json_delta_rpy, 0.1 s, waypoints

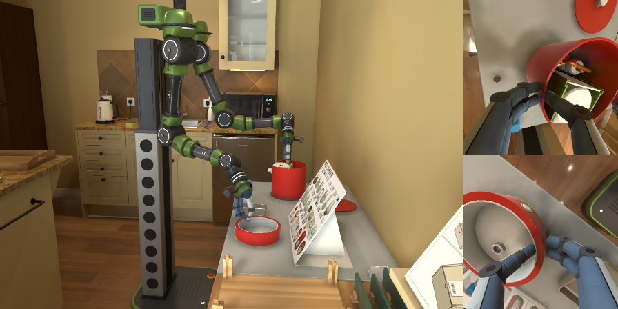R 386 -435 49, 12 -13 -98, -65 74 -17, 16, tips 0 -15 143, 12 17 145, -12 17 145. L 569 94 157, 1 -32 -95, 1 -95 32, 0, tips 0 7 145, 12 -7 146, -12 -7 146. Base. Camera 485 -1899 656, -10 97 -23, 99 11 1

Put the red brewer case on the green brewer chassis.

{"right": {"position": {"x": 0.0, "y": -0.1, "z": -5.0}, "rotation": {"roll": -0.1, "pitch": -0.1, "yaw": 0.4}, "grip": 0.10, "thumb": {"thumb_x": 0.0, "thumb_y": -7.1, "thumb_z": 2.1}, "index": {"index_x": 0.0, "index_y": 3.3, "index_z": 1.4}, "middle": {"middle_x": 0.0, "middle_y": 3.4, "middle_z": 1.4}}, "left": {"position": {"x": 0.2, "y": 0.0, "z": 0.0}, "rotation": {"roll": 0.0, "pitch": -0.1, "yaw": 0.0}, "thumb": {"thumb_x": 0.0, "thumb_y": -29.3, "thumb_z": -19.2}, "index": {"index_x": 0.0, "index_y": 24.4, "index_z": -14.4}, "middle": {"middle_x": 0.0, "middle_y": 21.5, "middle_z": -10.6}}, "base": {"forward": 0.0, "left": 0.4, "turn_left": 0.0}}
